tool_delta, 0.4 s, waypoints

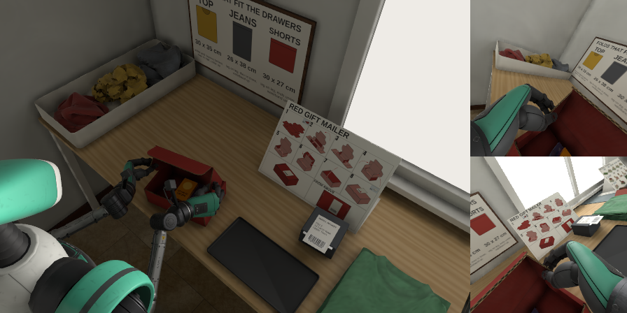R -68 920 669, 9 45 89, 100 -4 -8, 0, tips 15 41 124, 24 55 125, 7 54 125, -10 43 56, -22 42 50. L -271 929 759, 68 43 60, 64 6 -77, 0, tips 21 -42 124, 25 -58 127, 7 -55 125, -10 -43 56, -22 -42 51. Base. Camera 1854, 1 76 65, 100 -1 0

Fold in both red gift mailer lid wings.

R455485502501499500500t500517493i497488495m498491494r500500500l500500500 L466508505499498500500t492484493i496518493m499509496r500500500l501500501 B500500500
